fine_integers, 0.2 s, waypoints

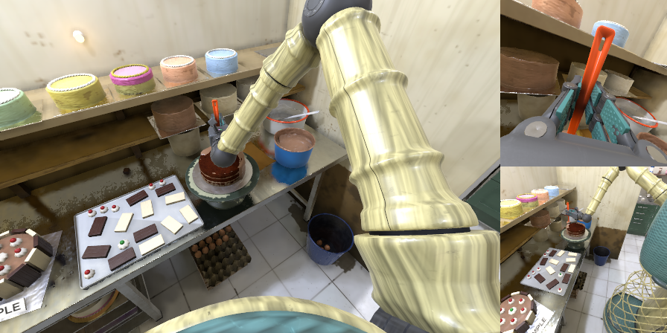R 918 -153 1161, 99 -13 -2, -13 -99 1, 17. Base. Camera 129 -27 1642, 69 -24 -69, -32 -95 0
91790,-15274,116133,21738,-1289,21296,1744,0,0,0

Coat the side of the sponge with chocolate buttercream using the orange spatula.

91757,-15184,119897,21708,-1334,21277,23,2,1,2
